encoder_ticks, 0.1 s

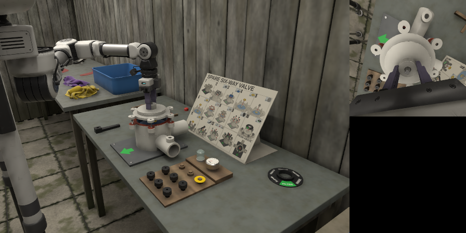R joints -59 99 86 120 80 89 -2, 654 -13 951, 0 0 -100, 87 50 0, 43. Torso joints 637. Base. Camera 50 -892 1310, 60 72 -37, 76 -65 -3
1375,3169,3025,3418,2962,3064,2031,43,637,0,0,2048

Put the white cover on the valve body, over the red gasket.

1373,3161,3040,3422,2977,3054,2030,30,637,0,0,2048
